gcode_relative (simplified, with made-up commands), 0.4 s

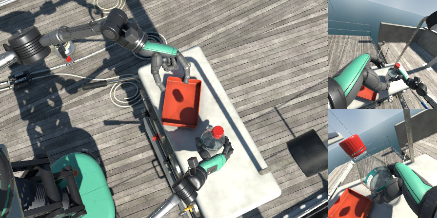R 723 -132 97, 35 79 -50, 91 -41 -1, 84, tips 15 -2 124, 21 95 125, 4 98 125, -12 98 122, -28 98 105. L 636 20 347, -4 -74 -67, -100 2 3, 52, tips 15 -13 124, 23 -80 125, 7 -81 125, -10 -40 66, -21 -39 60. Camera 471 -287 1065, 14 32 -94, 91 -41 0

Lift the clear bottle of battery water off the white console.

T1 G91 G1 X0.9 Y2.0 Z-2.2 A0.0 B0.0 C0.0 S74.1
T1 M100 (thumb) 0.1 2.5 0.1
T1 M100 (index) -0.1 -6.8 0.2
T1 M100 (middle) 0.1 -6.3 0.0
T1 M100 (ring) 0.1 -6.4 0.0
T1 M100 (little) 0.7 -6.4 2.8
T2 G91 G1 X0.0 Y0.1 Z0.0 A0.0 B0.0 C0.0 S52.4
